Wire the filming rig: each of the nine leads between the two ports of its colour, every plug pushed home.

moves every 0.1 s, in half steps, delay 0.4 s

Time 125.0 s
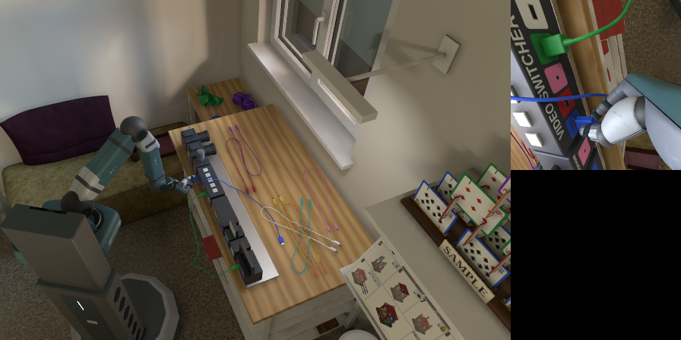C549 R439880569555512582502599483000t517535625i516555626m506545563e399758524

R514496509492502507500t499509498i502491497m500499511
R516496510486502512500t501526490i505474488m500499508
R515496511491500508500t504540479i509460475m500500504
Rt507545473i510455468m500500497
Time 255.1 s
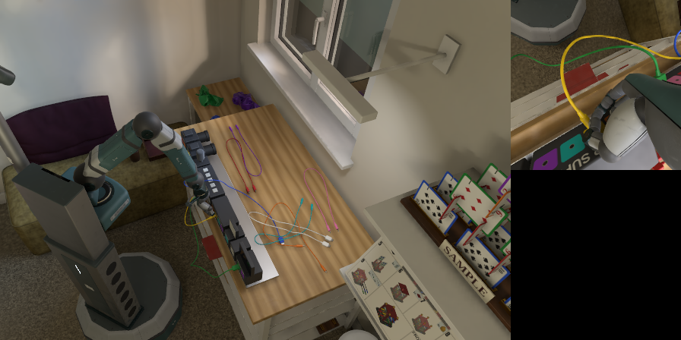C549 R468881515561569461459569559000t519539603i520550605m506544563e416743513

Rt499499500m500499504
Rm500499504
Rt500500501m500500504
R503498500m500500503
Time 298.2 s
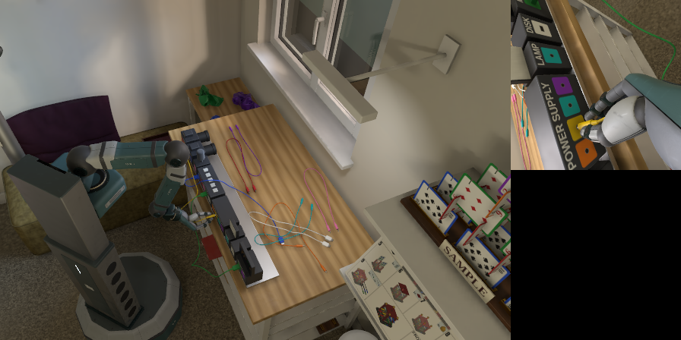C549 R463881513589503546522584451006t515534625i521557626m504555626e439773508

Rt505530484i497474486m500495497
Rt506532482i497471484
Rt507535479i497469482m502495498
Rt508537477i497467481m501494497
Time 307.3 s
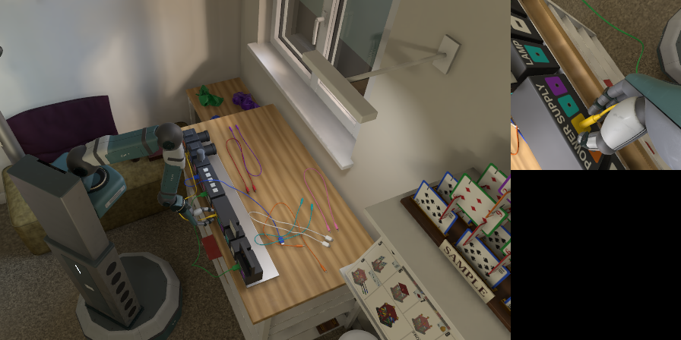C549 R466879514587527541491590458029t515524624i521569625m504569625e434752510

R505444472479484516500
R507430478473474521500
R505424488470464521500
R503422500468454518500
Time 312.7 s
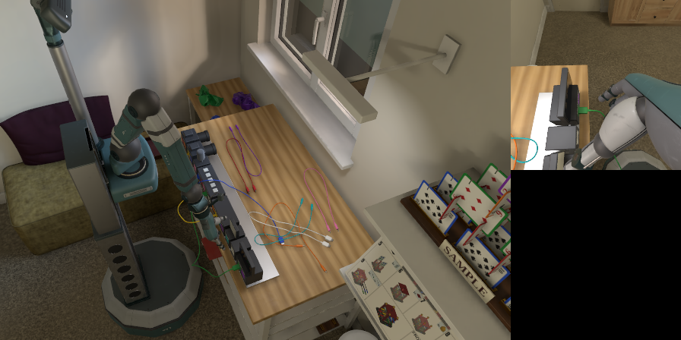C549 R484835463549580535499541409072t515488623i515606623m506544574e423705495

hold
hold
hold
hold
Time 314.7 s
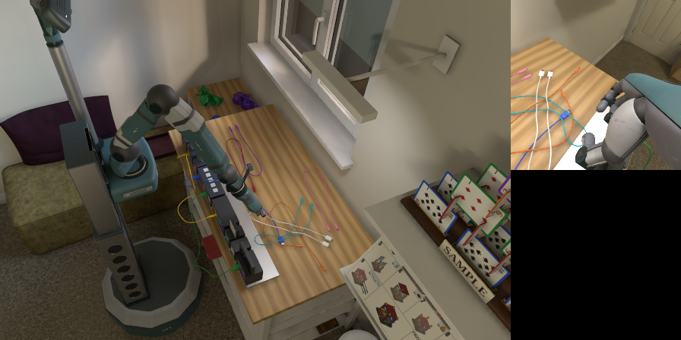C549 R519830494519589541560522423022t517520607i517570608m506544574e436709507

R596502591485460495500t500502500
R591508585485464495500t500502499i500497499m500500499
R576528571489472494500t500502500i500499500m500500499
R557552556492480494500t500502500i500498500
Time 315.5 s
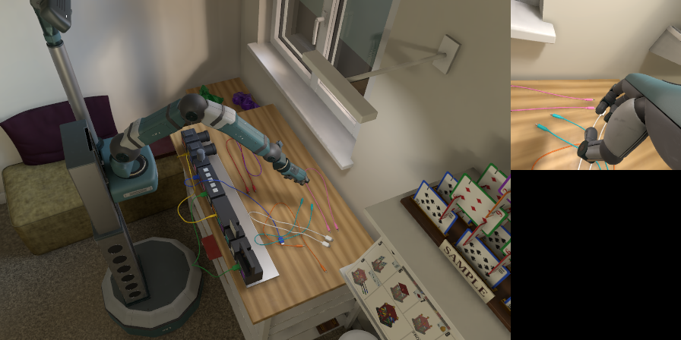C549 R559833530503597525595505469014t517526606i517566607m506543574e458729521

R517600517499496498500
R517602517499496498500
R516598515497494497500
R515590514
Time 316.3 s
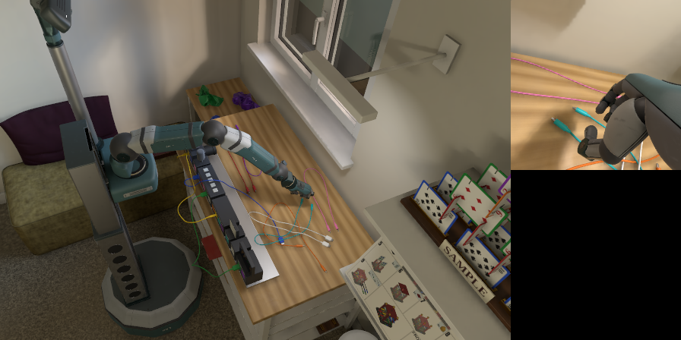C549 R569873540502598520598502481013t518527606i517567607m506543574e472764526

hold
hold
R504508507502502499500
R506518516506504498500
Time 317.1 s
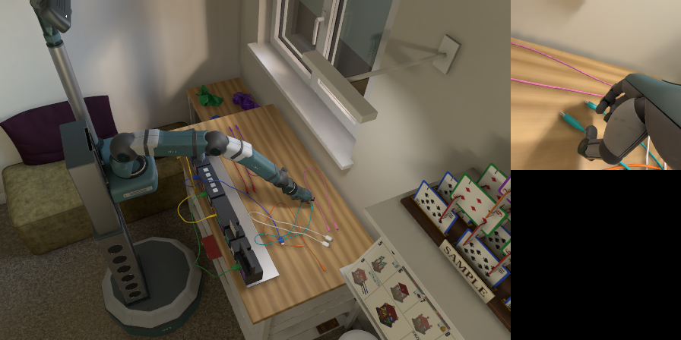C549 R571885543503598521598501481013t518527606i517567607m506543574e473776527

R501522502
R500514500
R500508500
hold
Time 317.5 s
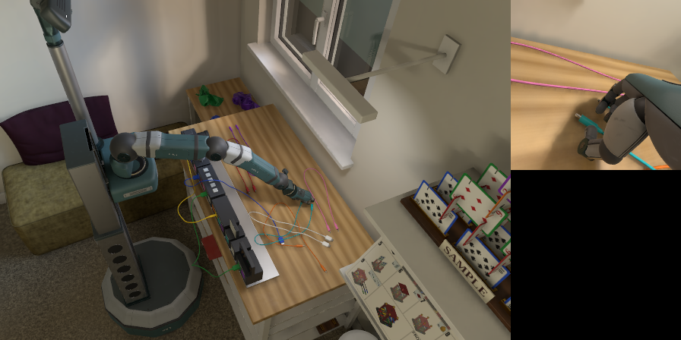C549 R573892547505596526597501477013t518527606i517567607m506543574e473786529

hold
hold
Rt500505500i500495500
hold
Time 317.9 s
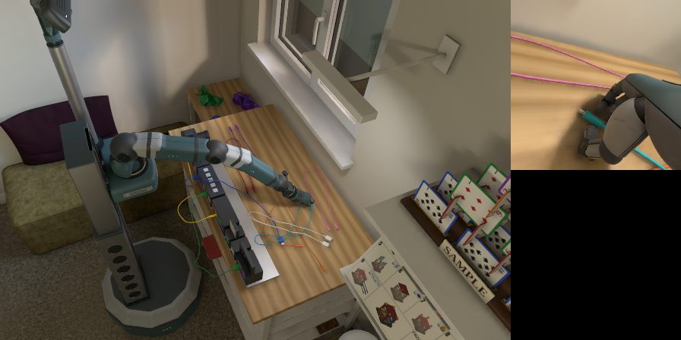C549 R573895548505596526597501477013t518527606i517567607m506543574e472791529

Rt500504500
Rt500502500i501495500
Ri501495500
Rt500497500
Ri500495500
Rt500496500i500495500
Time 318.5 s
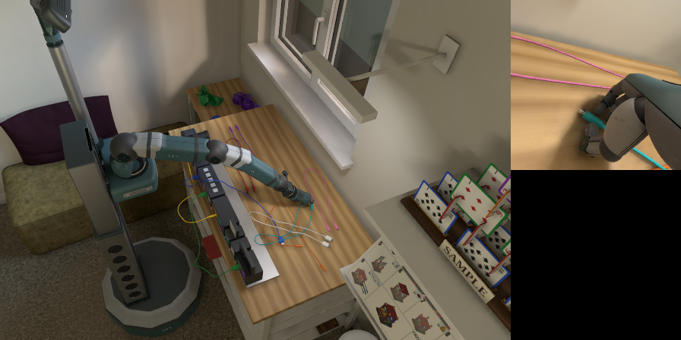C549 R573895548505596526597501477007t518531606i518563608m506543574e472791529

Ri500495500
Ri501495500
Rt500501500i500499500
Rt500505499i500498499m500500498
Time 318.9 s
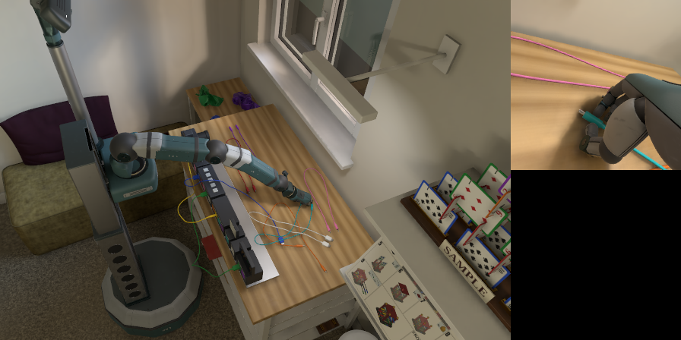C549 R573895548505596526597501477006t518530606i519558608m506543574e472791529

Rt500505500i500498500m500501500
Rt500503500i500499500
Rt500500499i500498498m499500500
Rt500502498i501495497m500500497
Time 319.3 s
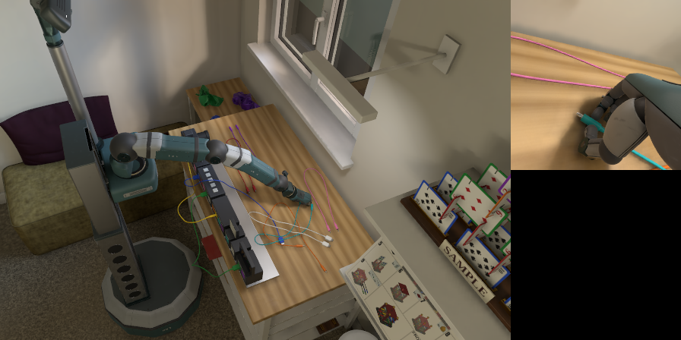C549 R573895548505596526597501477005t518528606i519553608m506543574e472791529

R500502500503504497500
R499500498507508496500t500503499i501495498m500500497
R499500498512514495500m500500497
R499502498520522493500m500500497
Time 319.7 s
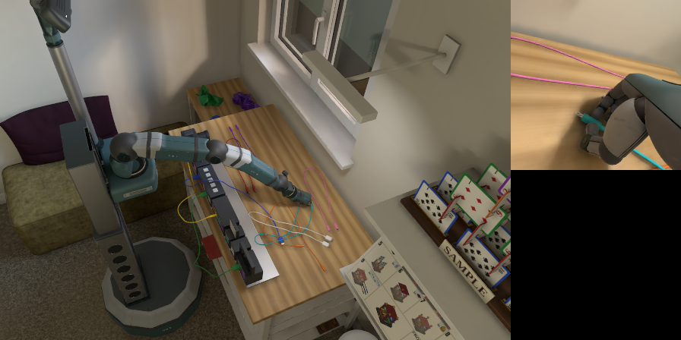C549 R573894548505596526597501477002t518532607i519553608m506544574e472790529

R497504500525526492500m500500497
R496504498525526489500
R496506498526526488500m500500497
R497506500528524486500
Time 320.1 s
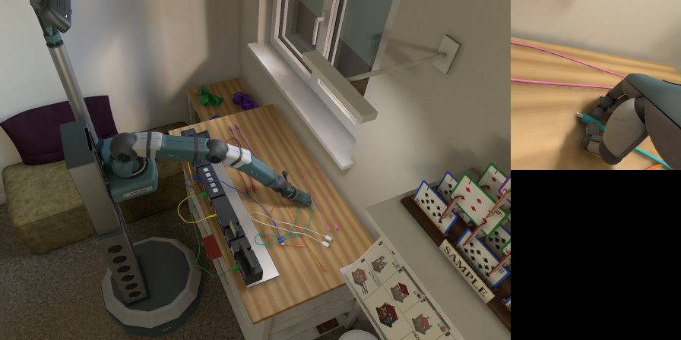C549 R573894548509595531596500471001t518533606i519553608m506544570e472789529

R497506500525520486500
R497506500518514490500m500500497
R497506500510508494500
hold
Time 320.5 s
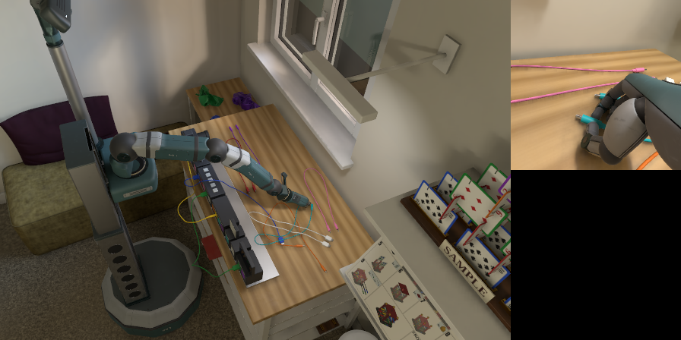C549 R573894548524586545588500453001t518533607i519553608m506544567e473788529

hold
R498504501500500500500t500503498i501493496m500501500
Rt501508496i502489493m500501501
Rt501512493i503485490
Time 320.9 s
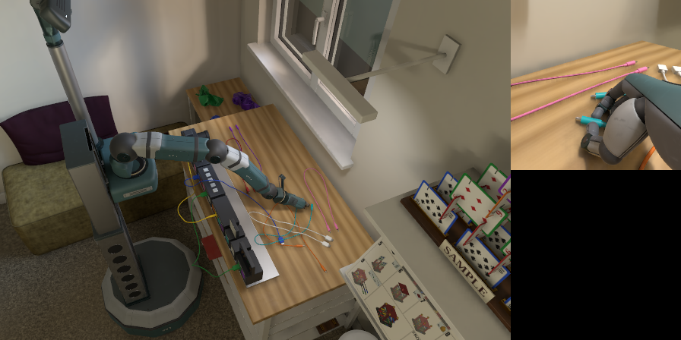C549 R573894548536577553582500443001t518533607i519553608m506544564e472789528

hold
Rm500500499
hold
hold
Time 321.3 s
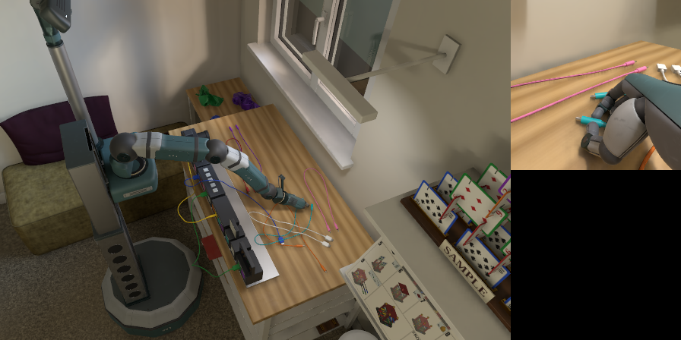C549 R573894548537576553582500443001t518533607i519553608m506545563e472789528

R500498503
R502490506
R503476513500498500500
R502462520
R494452529502496496500
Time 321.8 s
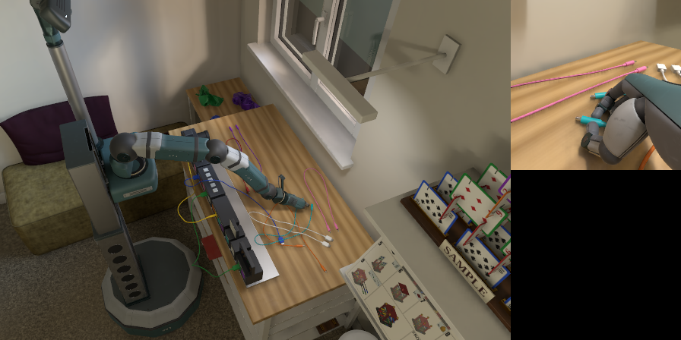C549 R573894548537576553582500443001t518534607i519553609m506545563e472789528

R486444539503496495500
R481438548505496493500
R477436555506494495500
R474434558506494495500
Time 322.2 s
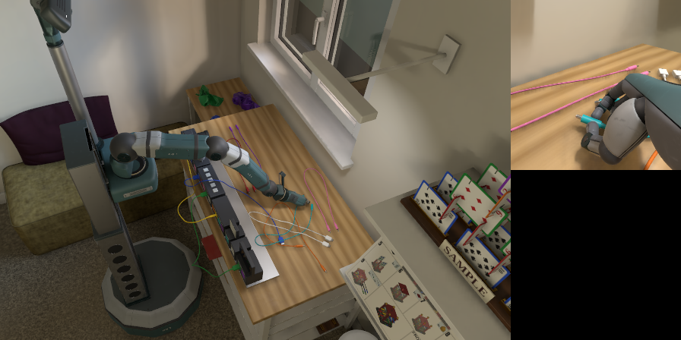C549 R574891550536576553583500444000t518534607i519553609m506545563e473784530

R475432559508494493500
R474434558508494493500
R474434558506494492500
R474426552511494491500
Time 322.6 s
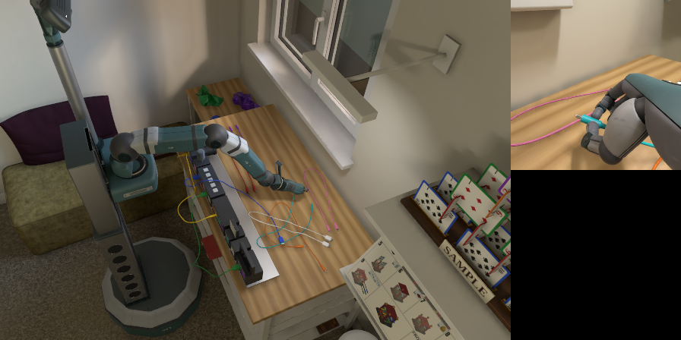C549 R570877560538573557585498447000t518534607i519553609m506545563e472771534

R473420548512496489500i503484488
R469412543515498490500
R468408539518498487500
R468404536519498486500
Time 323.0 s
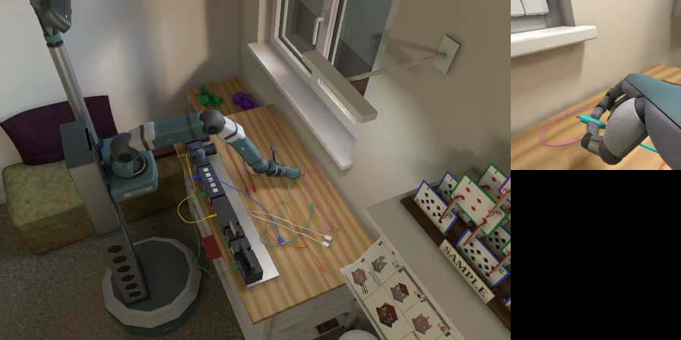C549 R565864570539568562586496450000t518534607i519553609m506545563e469758539

R468406536518498487500
R469406538519498488500
R469404538521498487500
R468406536521496487500
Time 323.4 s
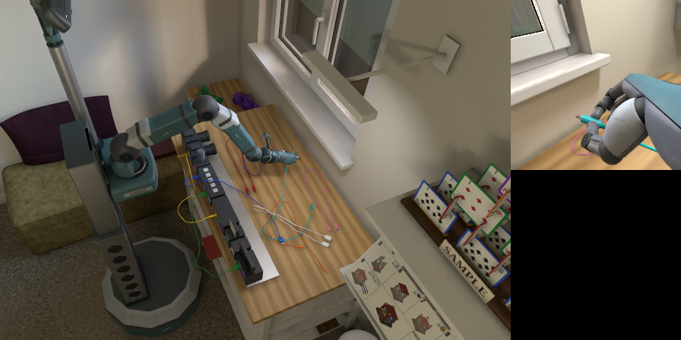C549 R559845580543559569587494451000t518534607i519553609m506545563e463744542

R468406536519496488500
R469406538519496488500
R469404535519494488500
R470404532519494488500
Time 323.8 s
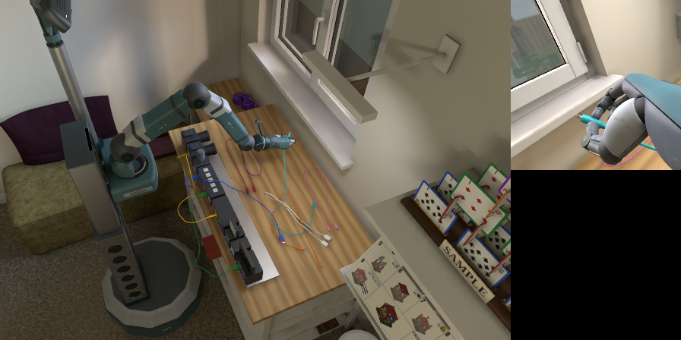C549 R552821589547542578587492451000t518534607i519553609m506545563e455731544

R471402528519494488500
R473400524515494490500
R473398518511496488500
R474396512511496488500
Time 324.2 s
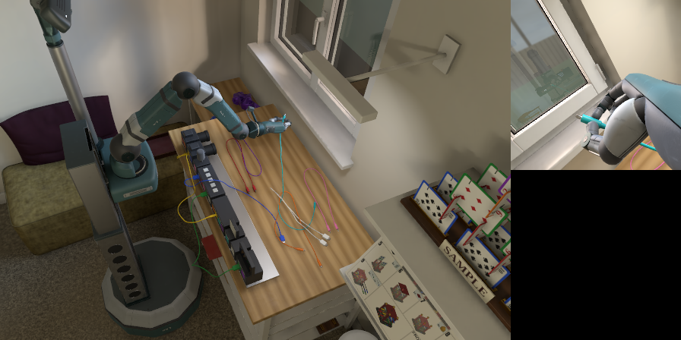C549 R545800596548526584588491453000t518534607i519553609m506545563e446721544

R475398511509496489500
R477398513508496488500
R475396511509496486500
R477396510511496488500
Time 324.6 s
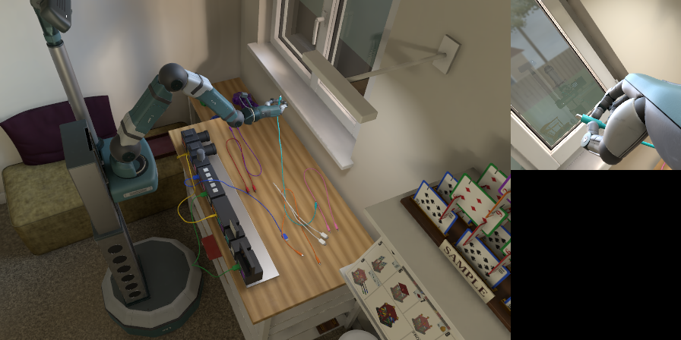C549 R539778601547512588588489455000t518534607i519553609m506545563e436712542

R477396510509496489500
R477396510509496489500
R475394511511496488500
R475396511511496488500
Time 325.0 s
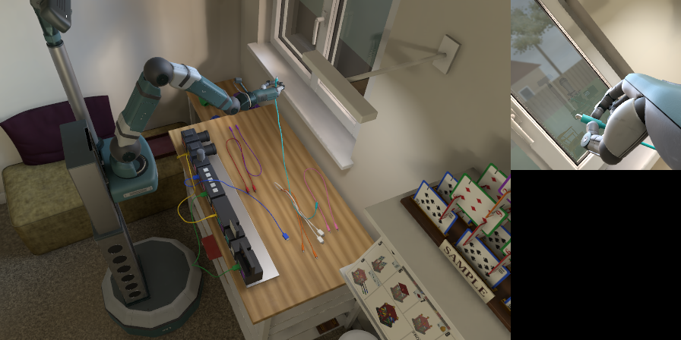C549 R534755603545502589588484456000t518534607i519553609m506545563e425704539

R477398510509496489500
R478402509509496489500
R478408509509496489500
R483430507506496492500
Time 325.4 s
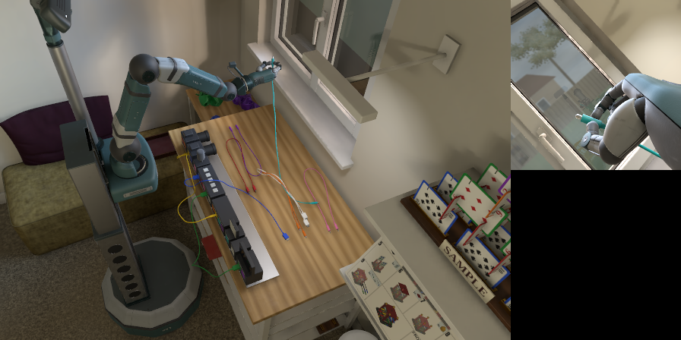C549 R529735605542494590588481457000t518534607i519553609m506545563e415699535

R490456504505498496500
R496478501
R500494500502500499500
R500500500
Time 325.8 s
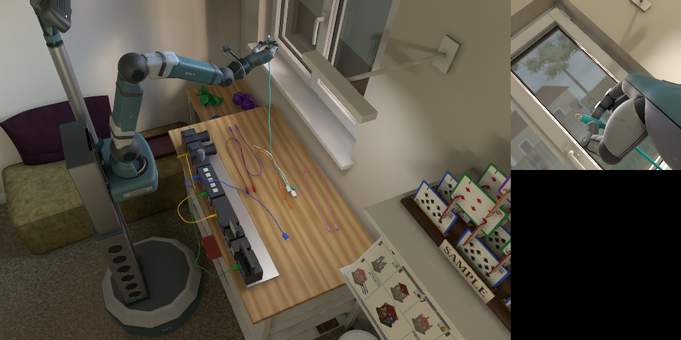C549 R524713607539484591588476458000t518534607i519553609m506545563e408696531

hold
hold
R500500500
hold
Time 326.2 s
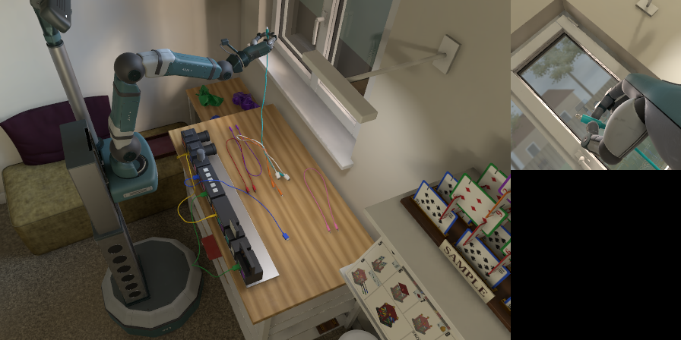C549 R522704608537480591588475459000t518534607i519553609m506545563e406696530

hold
hold
hold
hold
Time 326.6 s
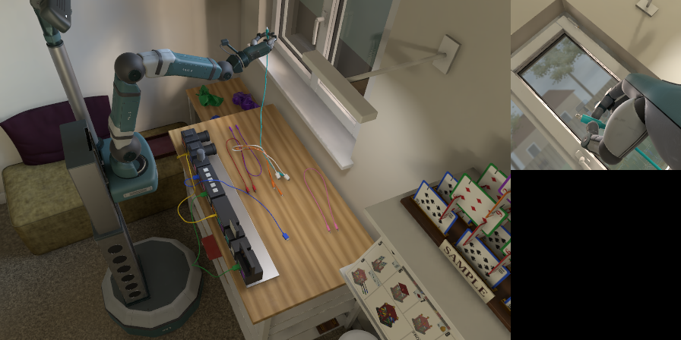C549 R522704608537480591588475459000t518534607i519553609m506545563e406696531

hold
hold
Rt501511494
hold
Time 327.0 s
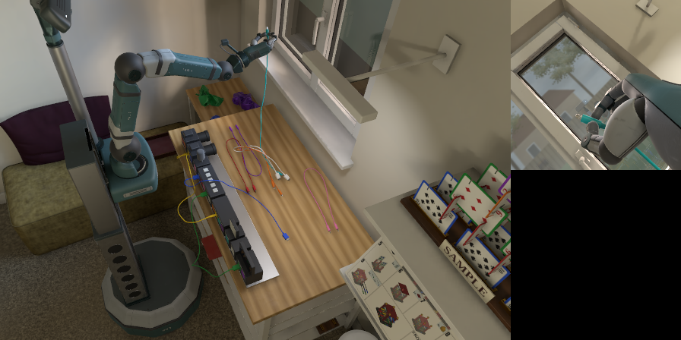C549 R522704608537480591588475459000t518534607i519553609m506545563e406696531

hold
hold
hold
hold
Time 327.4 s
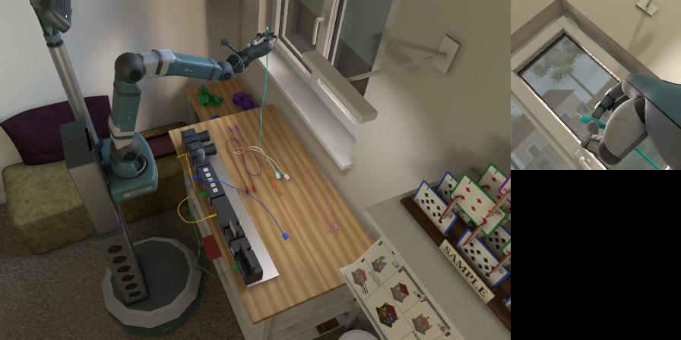C549 R522704608537480591588475459000t518534607i519553609m506545563e406696531

hold
hold
hold
hold
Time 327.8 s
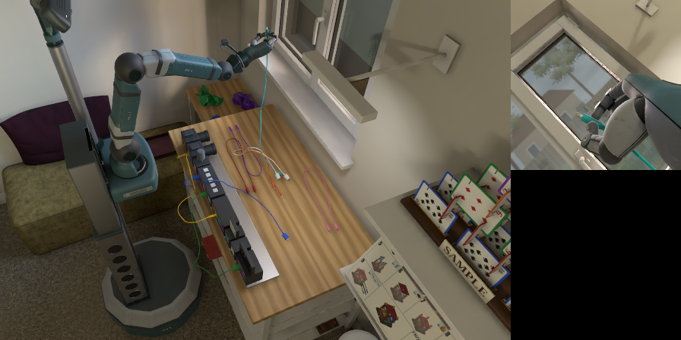C549 R522704608537480591588475459000t518534607i519553609m506545563e406696531

hold
hold
hold
R500498500
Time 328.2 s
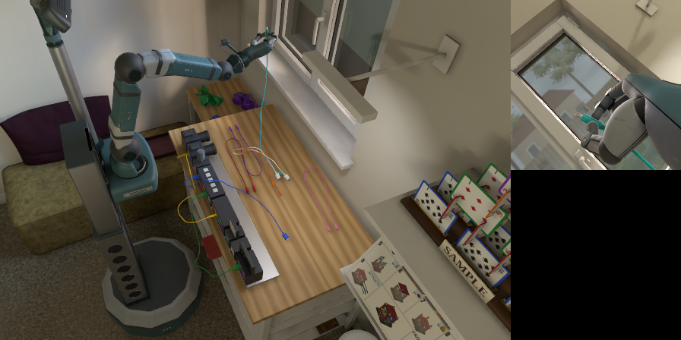C549 R522704608537480591588475459000t518534607i519553609m506545563e406696531

R505492496
R509482492500502497500
R517468485502504496500
R523456480503504495500
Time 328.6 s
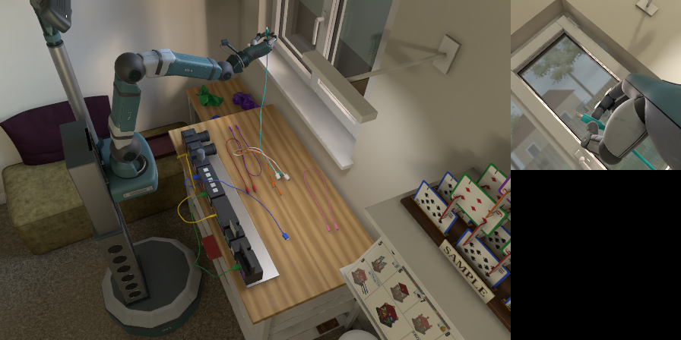C549 R522704608537480591588475459000t518534607i519553609m506545563e406696531

R526448478505506493500
R530446476503506492500
R530444474505506490500
R529444475505506490500
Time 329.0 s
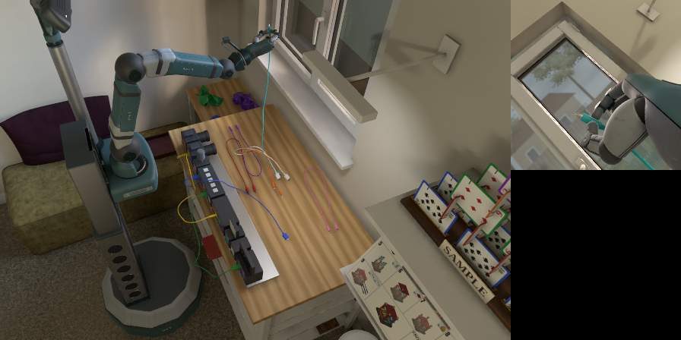C549 R524700606538479590587474457000t518534607i519553609m506545563e407696530

R527444473503506492500
R527444473503506492500
R523444472505506493500
R522444470505506493500
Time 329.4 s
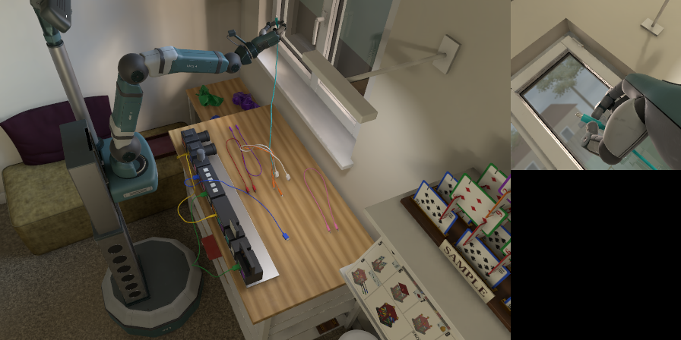C549 R531687601540473587583470452000t518534607i519553609m506545563e409697530

R520442469503506492500
R519442470503506492500
R519442470503506492500
R519442470503506492500
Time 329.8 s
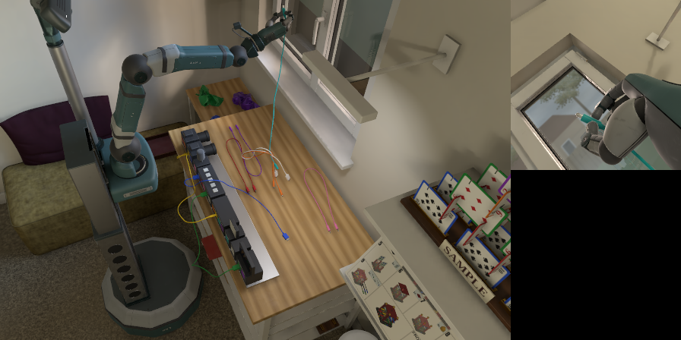C549 R536675596543468585579467448000t518534607i519553609m506545563e412697531

R517444471503506492500
R514448474503504492500
R513462478503504495500i503484487
R509476486
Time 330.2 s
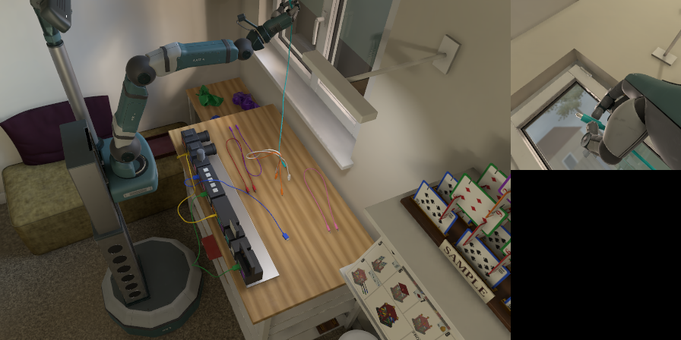C549 R540662590544464582574463444000t518534607i519553609m506545563e415698531

R505486493
hold
hold
hold
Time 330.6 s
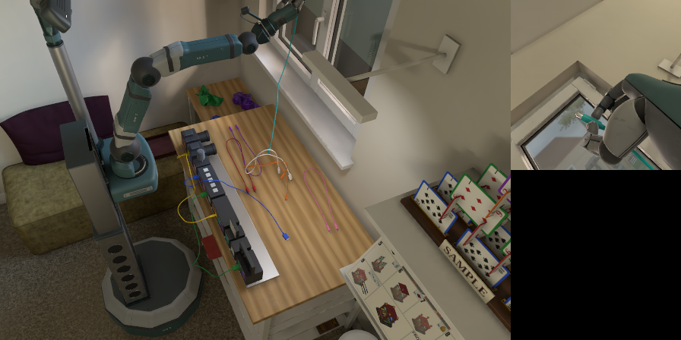C549 R543652585545460580571461441000t518534607i519553609m506545563e419700531

hold
hold
hold
hold
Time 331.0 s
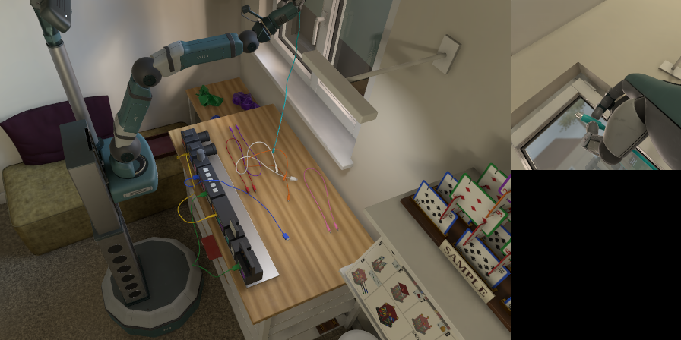C549 R544651585545460580570461441000t518534607i519553609m506545563e419700531

hold
hold
hold
hold
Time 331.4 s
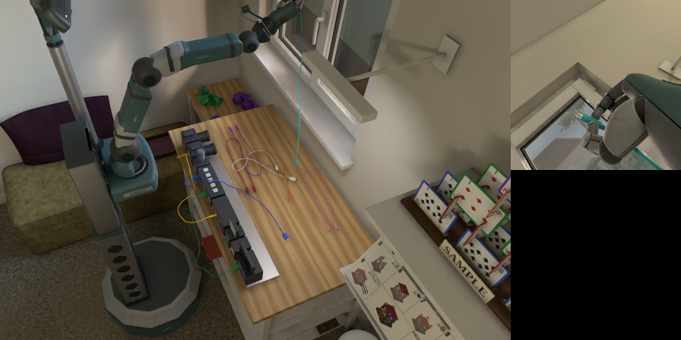C549 R544651585545460580570461441000t518534607i519553609m506545563e419700531

hold
hold
hold
hold
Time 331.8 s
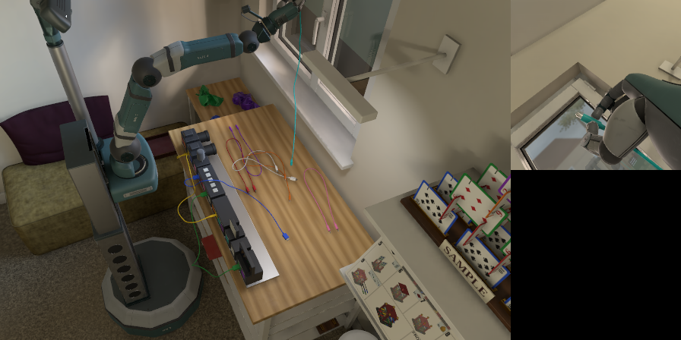C549 R544651585545460580570461441000t518534607i519553609m506545563e419700531

hold
hold
hold
hold
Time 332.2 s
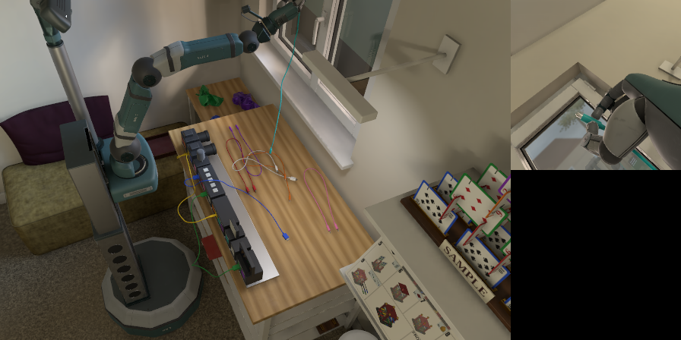C549 R544651585545460580570461441000t518534607i519553609m506545563e419700531

hold
hold
hold
hold
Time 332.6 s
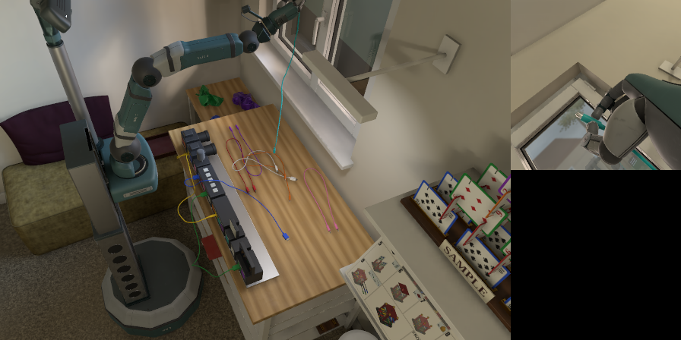C549 R544651585545460580570461441000t518534607i519553609m506545563e419700531

hold
hold
hold
hold
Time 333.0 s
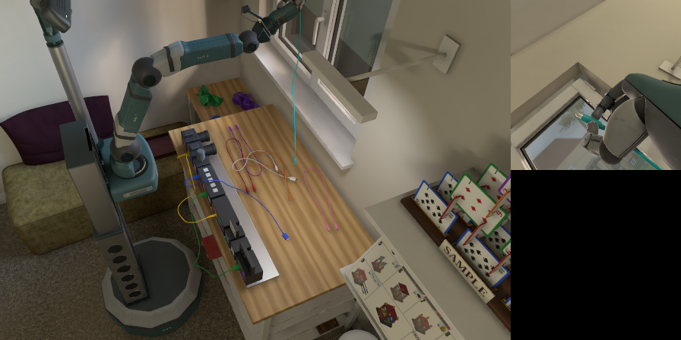C549 R544651585545460580570461441000t518534607i519553609m506545563e419700531

hold
hold
hold
hold
